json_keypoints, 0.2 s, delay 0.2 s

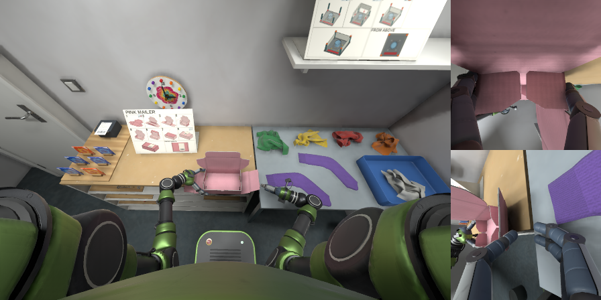R 405 -226 851, 52 59 -62, -1 -72 -70, 26, tips 0 -22 145, 12 21 147, -12 21 147. L 448 120 824, 8 -81 -58, 99 2 11, 126, tips 0 72 146, 12 -79 144, -12 -81 143. Base. Camera 102 1 1686, 55 1 -83, 1 -100 0
{"right": {"points": [342.7, -296.9, 925.0, 405.6, -209.6, 867.1, 405.2, -242.3, 835.3], "thumb": [0.0, -21.9, 145.4], "index": [11.5, 21.0, 146.6], "middle": [-11.5, 20.6, 146.6]}, "left": {"points": [438.6, 217.5, 894.1, 520.9, 121.9, 832.1, 375.7, 118.6, 816.6], "thumb": [0.0, 71.5, 146.2], "index": [11.5, -79.3, 143.6], "middle": [-11.5, -81.0, 143.0]}, "base": [0.0, 0.0, 0.000]}

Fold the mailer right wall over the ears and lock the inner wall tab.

{"right": {"points": [353.8, -253.9, 917.7, 410.4, -156.8, 869.8, 409.9, -184.9, 834.0], "thumb": [0.0, -22.0, 145.8], "index": [11.5, 21.2, 146.5], "middle": [-11.5, 20.5, 146.8]}, "left": {"points": [439.4, 216.9, 892.9, 517.5, 121.1, 829.6, 378.6, 118.5, 816.0], "thumb": [0.0, 38.5, 152.2], "index": [11.5, -38.4, 152.6], "middle": [-11.5, -69.6, 148.1]}}
